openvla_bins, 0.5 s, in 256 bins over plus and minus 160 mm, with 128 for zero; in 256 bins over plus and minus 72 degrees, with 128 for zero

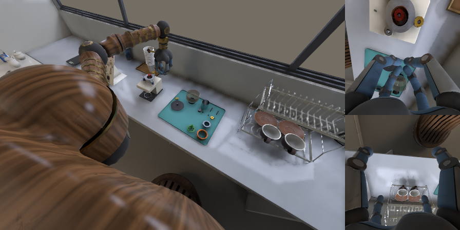R 574 261 250, 0 57 82, -30 -78 55, 195, tips 0 -110 179, 109 0 179, 0 109 179, -109 0 179. L -69 -334 902, -4 62 79, -48 -70 53, 13, tips 0 18 176, 16 0 175, 0 -14 175, -15 0 175. Base. Camera 1659, 0 -57 -82

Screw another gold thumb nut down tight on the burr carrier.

128 128 128 128 128 128 255 128 128 128 128 128 128 128 128 128 128 128 128 204 187 115 131 97 87 31 128 135 133 139 128 135 128 115 135 116 128 135 128 128 128
